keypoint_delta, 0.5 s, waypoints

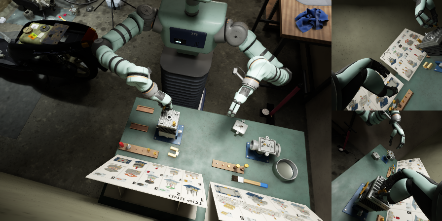R -13 746 408, 0 100 0, 92 0 -40, 6, tips 12 28 104, 20 45 105, 5 49 105. L 264 727 373, -23 90 -37, 46 43 78, 37, tips 12 -14 105, 17 -64 105, 4 -64 106. Base. Camera 969, -1 89 46, 100 1 0

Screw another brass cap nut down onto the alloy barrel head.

R498507506511500488500499493t500505499i499498499m500496498 L500500500498498496502502503t500500500i500500500m500500500 B500500500
